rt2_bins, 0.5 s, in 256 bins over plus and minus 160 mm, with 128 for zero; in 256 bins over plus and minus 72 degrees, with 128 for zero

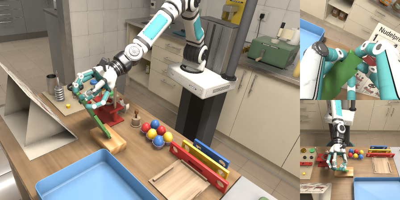R 816 211 239, 89 14 -44, -7 -90 -42, 40, tips 0 -22 142, 27 -9 143, 13 15 142, -21 36 145, -38 -17 145. Base. Camera 1022 882 657, -52 -68 -52, -83 56 9

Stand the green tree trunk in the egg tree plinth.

0 106 126 134 127 112 130 216 128 128 128 128 127 129 127 128 128 128 128 128 128 128 128 128 128 128
